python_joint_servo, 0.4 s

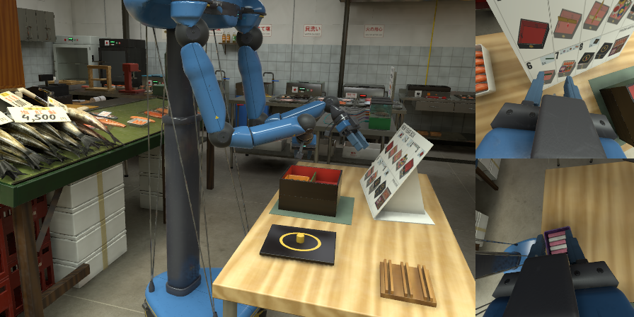R joints -38 11 93 42 -87 -68, 357 194 936, -24 66 -71, 94 35 0, 42. L joints 15 3 112 22 -74 -29, 583 268 987, 70 -19 -69, -26 -97 0, 42. Torso joints 741. Base. Camera 894 -1407 1345, -45 86 -25, 88 47 2
right.servo_j([-0.668, 0.190, 1.616, 0.739, -1.522, -1.184])
right.gripper.move(0.042)
left.servo_j([0.263, 0.050, 1.946, 0.387, -1.285, -0.498])
left.gripper.move(0.042)
torso.move(0.741)
base.move(0.000, 0.000, 0.000)

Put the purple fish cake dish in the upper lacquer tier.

right.servo_j([-0.690, 0.234, 1.467, 0.751, -1.465, -1.277])
left.servo_j([0.264, 0.050, 1.946, 0.389, -1.285, -0.499])
base.move(0.000, 0.000, -0.001)
